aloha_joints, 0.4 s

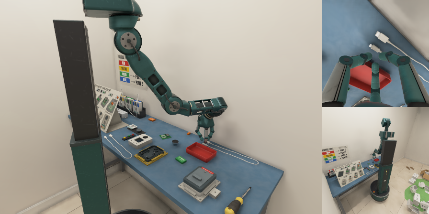R joints 4 28 63 34 -112 58, 506 31 867, 5 2 -100, 56 -83 1, 19, tips 0 -18 153, 15 9 152, -15 9 152. Torso joints 778. Base. Camera -43 -781 1404, 30 89 -33, 95 -32 0
[0.070, 0.493, 1.101, 0.597, -1.956, 1.014, 0.13, 0.000, -0.018, 0.153, 0.015, 0.009, 0.152, -0.015, 0.009, 0.152, 0.778, 0.000, 0.000, 0.000]

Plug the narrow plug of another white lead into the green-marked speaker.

[0.049, 0.526, 0.979, 0.587, -1.868, 0.982, 0.13, 0.000, -0.018, 0.152, 0.015, 0.009, 0.152, -0.016, 0.008, 0.152, 0.778, 0.000, 0.000, 0.000]
